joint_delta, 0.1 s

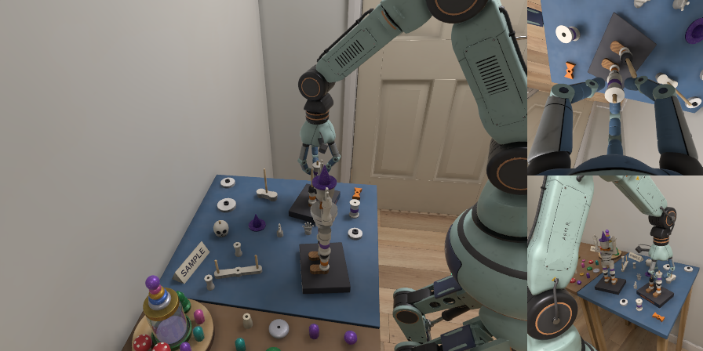R joints 16 13 111 4 46 -4, 404 -113 933, 0 1 -100, 97 -24 0, 33, tips 0 -25 146, 21 12 146, -21 12 147. Torso joints 225. Base. Camera 303 760 1549, 23 -78 -59, -97 -23 -8

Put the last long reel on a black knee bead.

R500500500500500500505t500498500i502501500m497502500 B500500500
